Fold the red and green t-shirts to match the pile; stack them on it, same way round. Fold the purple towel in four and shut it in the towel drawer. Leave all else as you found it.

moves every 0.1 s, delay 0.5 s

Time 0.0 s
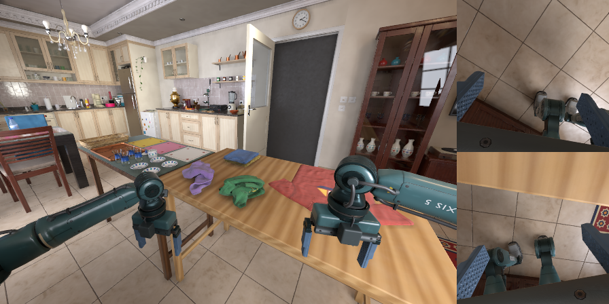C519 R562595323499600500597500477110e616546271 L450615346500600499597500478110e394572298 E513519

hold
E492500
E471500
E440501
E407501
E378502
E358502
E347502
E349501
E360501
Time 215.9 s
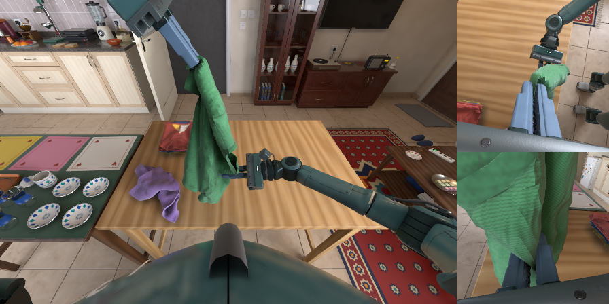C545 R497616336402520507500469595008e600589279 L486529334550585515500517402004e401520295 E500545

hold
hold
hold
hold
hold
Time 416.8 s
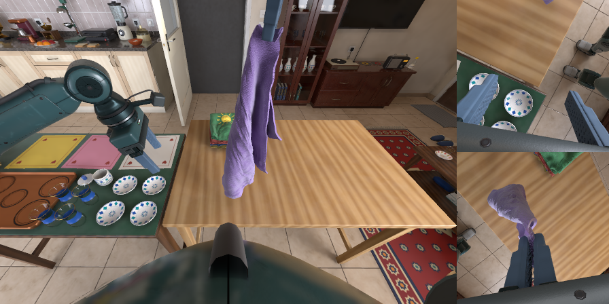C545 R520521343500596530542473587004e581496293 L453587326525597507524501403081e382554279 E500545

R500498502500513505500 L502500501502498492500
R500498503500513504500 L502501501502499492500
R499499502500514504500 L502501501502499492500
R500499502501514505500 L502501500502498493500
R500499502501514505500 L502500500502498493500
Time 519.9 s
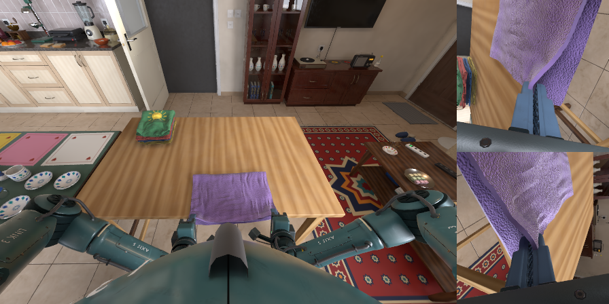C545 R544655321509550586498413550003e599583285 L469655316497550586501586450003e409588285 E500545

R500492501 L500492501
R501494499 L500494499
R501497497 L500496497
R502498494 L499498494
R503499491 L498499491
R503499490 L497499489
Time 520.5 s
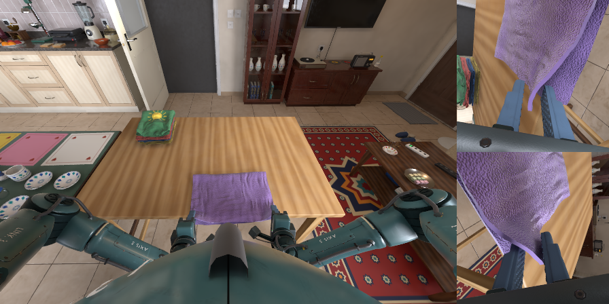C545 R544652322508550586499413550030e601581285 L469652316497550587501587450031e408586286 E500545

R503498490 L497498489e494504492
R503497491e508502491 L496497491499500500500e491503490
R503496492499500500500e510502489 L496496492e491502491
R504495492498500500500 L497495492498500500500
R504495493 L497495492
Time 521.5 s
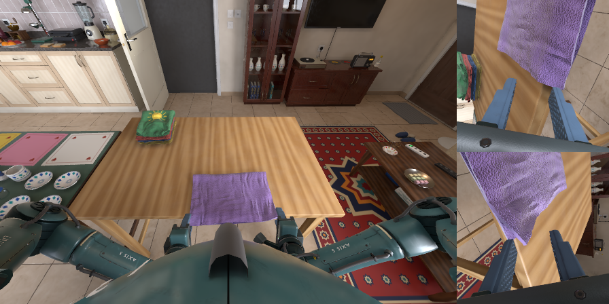C545 R547649315508551586499414551040e605582280 L467649309498551586501586449040e403588281 E500545

hold
R500499500500500501512 L500498500499500499512
R502492500498502505500 L500492500497498497500
R505485501495505510500 L499485499494495494500
R507482501493507512500 L499482499493494493500
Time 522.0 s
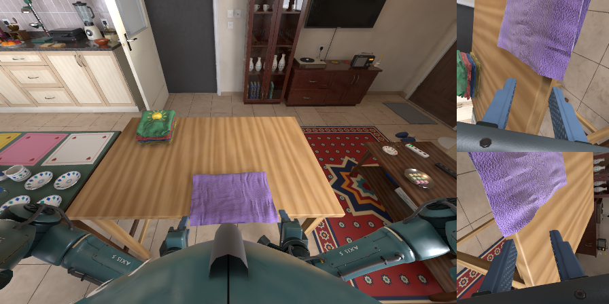C545 R548647312508553584499415553040e608581279 L466647306498552585501585448040e402587280 E500545

R507481500492507512500 L499481499492494492500
R506481500493507512500 L499481499492494492500
R506481500493507513500 L499481498493494492500
R506482500493507513500 L499482498493494493500e493489502
R506481500493507512500 L499481499493494493500
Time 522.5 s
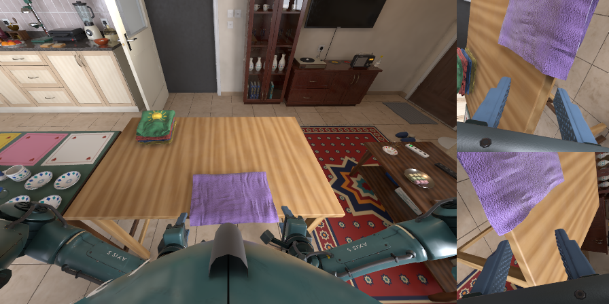C545 R550642312507559581512419558052e613576277 L465642306497559581510581442052e399585280 E500545

R505481500493507512500 L499481499493494492500
R505481500493507512500 L499482499493494492500
R508483501493510510500e508482493 L500483500492492494500
R510485503493514507500 L501484501492490495500
R511486504492516506500 L502484502492489496500
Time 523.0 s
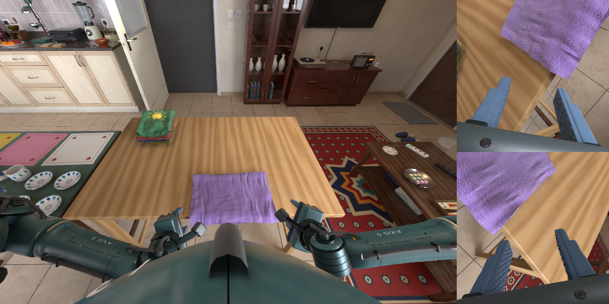C545 R553632312502570572537433564052e622566271 L465632305497570572528569434052e394579280 E500545

R511486504492516505500 L502485502492489496500
R511486503492515505500 L502485502492489495500
R511486503492515506500 L502485502492489495500
R511486503492516506500 L502484502492489496500
R511486503492516505500 L502484502492489496500
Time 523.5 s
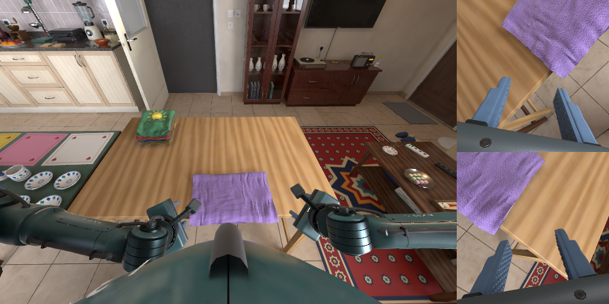C545 R557623313503579561561450561052e626558267 L465623305495580560546555431052e393576281 E500545

R510486503492515505500 L502485502492490496500e505493509
R510485503492516506500 L502485502491490495500e504486511
R509485503493516506500 L502484502491489495500e503483512
R510486503492515505500 L503484502492489496500e502481513
R510485503492515505500 L503484502492489496500e502480512
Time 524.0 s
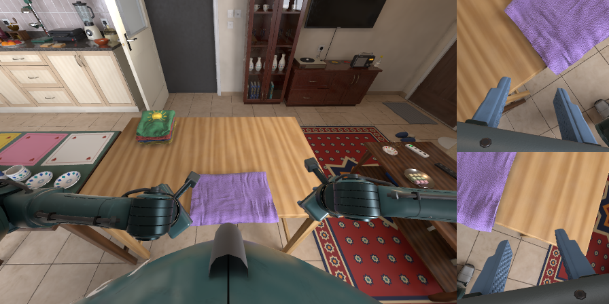C545 R562616314510587549580464549052e628553267 L466615306491587548562542434052e396575285 E500545

R510485503492516506500 L503484501492489495500e501479509
R509485502492516506500 L503484501492489495500e501478508
R509485503492516506500 L503484501492489496500e498479507
R509486503492516506500 L503484502491489496500e499479506
R509485503492515505500 L503483502491489495500e499478504
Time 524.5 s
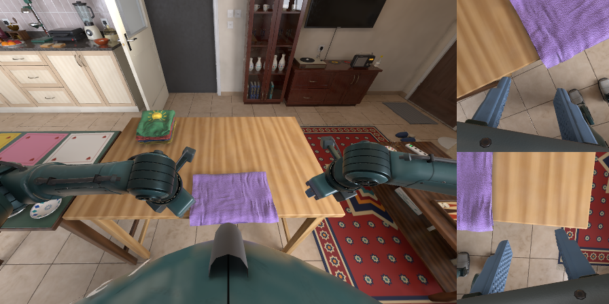C545 R568608316512594532594478528052e628549266 L467607307491594532577527442052e398568291 E500545

R508484502492515505500 L503484502492489495500e499478503
R508484502492515506500 L503484501492490495500
R508485503493516506500 L503484501492490496500
R508486503493515505500 L503484502492490496500
R505491502495509503500 L502490502495493497500
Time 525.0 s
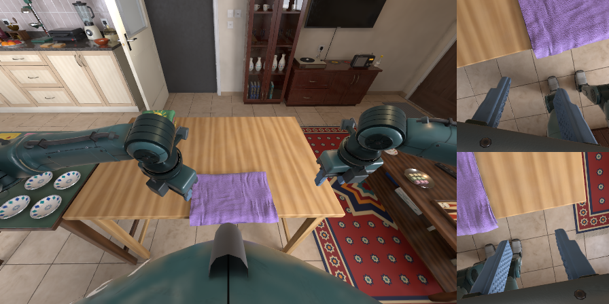C545 R573600317508599514600492499052e629545265 L469597308494599514590511458052e398554295 E500545

hold
hold
R500500500
hold
L500500500
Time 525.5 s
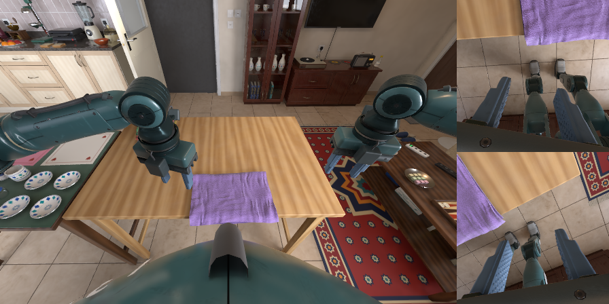C545 R577592319500600500597500474052e629543265 L470589309501600500597499474052e398549296 E500545

R500501500
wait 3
R500502500 L500501500
R500506500e500503499 L500506500e500506500
R501513500e500510499 L500513500e500513500
R500519500e500518499 L500519500e500519500
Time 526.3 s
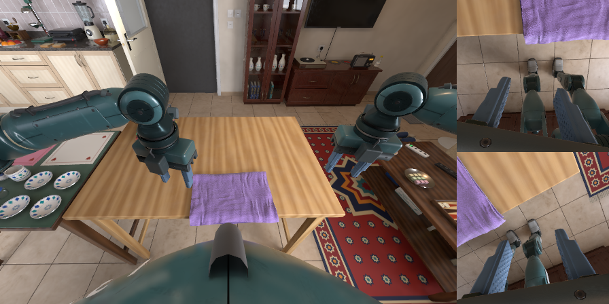C545 R577592319500600500597500474052e629543265 L470589309501600500597499474052e397550296 E500545

R500524500e500522500 L500524500e500522500
R500527500e500523500 L500527500e500524499
R500522500e500520500 L500522500e500521500
R500520500e500520500 L500520500e500520500
R500520500e500522500 L500521500e500521500
R500521500e500521500 L500522500e500521500
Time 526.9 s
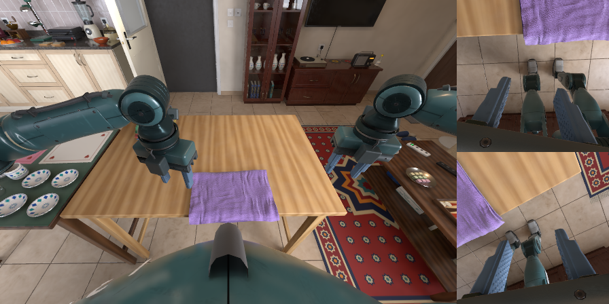C545 R577593319500600500597500474052e629544265 L470590309501600500597499474052e397551296 E500545

R500521500e500521500 L500521500e500521500
R500521500e500522500 L500520500e500521500
R500520500e500520500 L500519500e500520500
R500519500e500519500 L500519500e500519500
R500520500e500520500 L500520500e500520500
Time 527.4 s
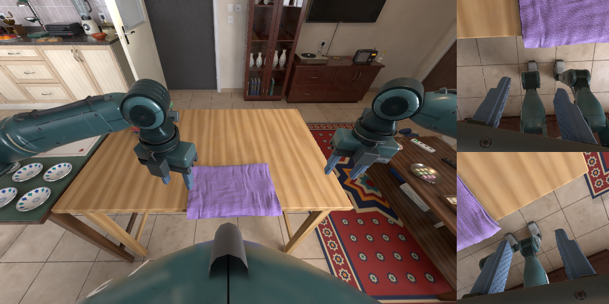C545 R577594319500600500597500474052e629544265 L470592309501600500597499474052e397552296 E500545

R500520500e500521500 L500520500e500520500
R500519500e500520500 L500519500e501520501
R500515500e500520500 L500516500e501519501
R500510500e500514500 L500510500e501513501
hold
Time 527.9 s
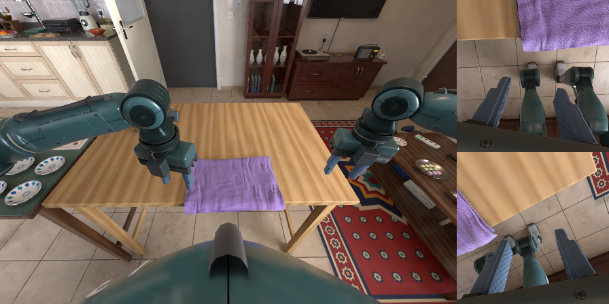C545 R577594319500600500597500474052e629543265 L470591309501600500597499474052e397551296 E500545

hold
hold
hold
hold
B502499503
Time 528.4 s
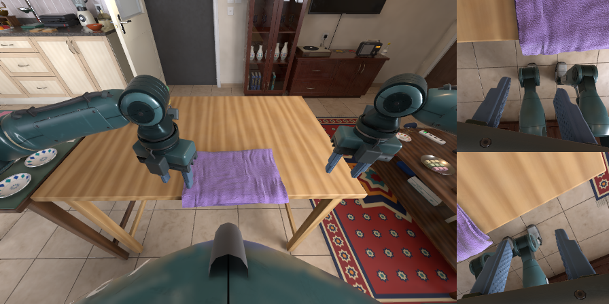C545 R577592318500600500597500474052e629543265 L470589309501600500597499474052e397550296 E500545

B509494514
B519486532
B530479549
B537474561
B541472565
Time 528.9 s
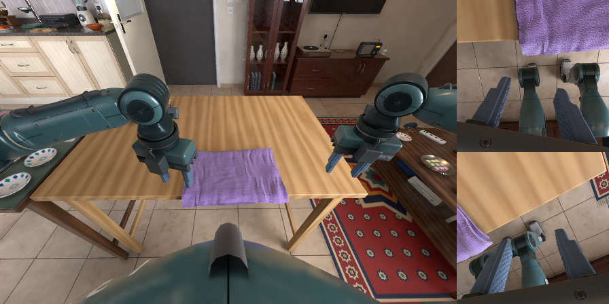C545 R577592319500600500597500474052e629542265 L470589309501600500597499474052e398549296 E500545

B539473563
B533477553
B523484539
B512492520
hold
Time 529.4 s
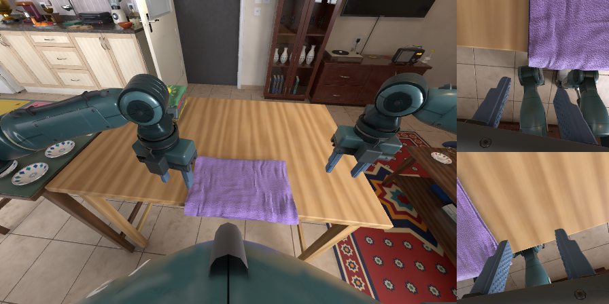C545 R577592319500600500597500474052e629542265 L470589309501600500597499474052e397549296 E500545

hold
hold
hold
hold
hold
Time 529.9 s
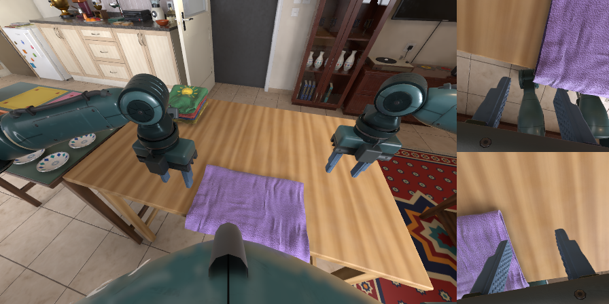C545 R577592318500600500597500474052e629542265 L470590309501600500597499474052e397549295 E500545

R497502501500500501500 L516503496
R493505503 L531505491500500501500e528496519
R492507504500500502500 L539506489e534491522
R492506504501500502500 L539506490500500501500e535493520
R491505504501500502500 L538507490e540498518
R491506504501500502500 L538506489500500501500e540501516
